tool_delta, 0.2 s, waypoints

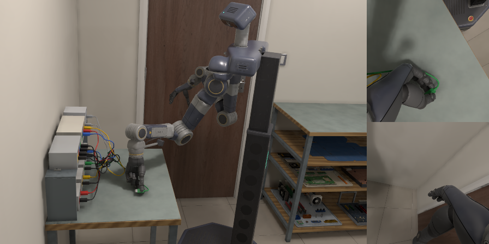R 33 700 2129, 0 100 0, -95 0 30, 96, tips 15 -12 123, 21 106 124, 4 106 125, -13 107 122, -28 104 102. L -112 813 1314, 19 66 -73, 18 -75 -63, 5, tips 16 -34 125, 24 -55 126, 6 -53 125, -10 -43 56, -22 -41 52. Base. Camera 834, 3 36 93, 100 -8 0

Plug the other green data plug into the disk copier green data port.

R500500500500500500500 L501497497500500500513t499506500i501489500m500487501r500502508l501502505 B500500500
